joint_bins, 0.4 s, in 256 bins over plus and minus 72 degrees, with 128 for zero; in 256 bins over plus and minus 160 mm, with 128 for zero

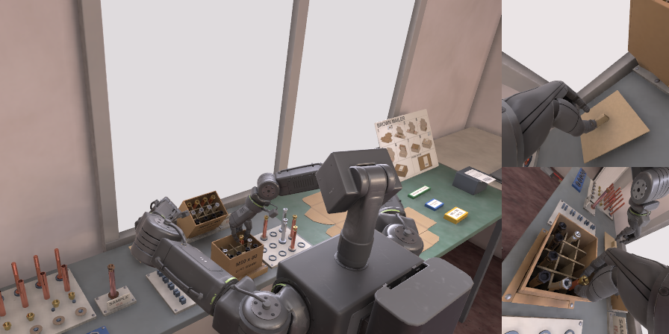R joints 102 39 -113 97 103 -44 -18, 538 -102 90, 1 -14 -99, 37 92 -13, 5, tips 14 27 105, 14 51 106, 6 38 53, -8 36 47, -18 35 42. L joints 97 16 -123 59 70 -41 70, 724 125 64, 10 0 -99, -99 -10 -10, 9, tips 13 -24 105, 13 -54 106, 6 -36 63, -8 -34 56, -18 -33 50. Torso joints 655. Base. Camera -349 621 952, 68 -57 -46, -61 -79 8

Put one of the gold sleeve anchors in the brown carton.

128 128 128 128 128 128 128 33 128 124 128 128 131 128 128 128 128 128 128 128 128 128 128 128 128 128 128 128 128 128 27 128 128 128 128 128 128 128 128 128 128 128 128 128 128 128 128 128 128 128
